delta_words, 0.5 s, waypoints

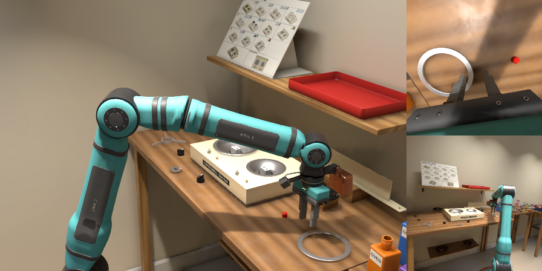R 306 776 1250, 0 100 1, -46 -1 89, 38. Base. Camera 826, 0 38 93, 100 1 0

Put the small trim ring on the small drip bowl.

R right 5 down 15 near 12 tipaway 0 B500500500
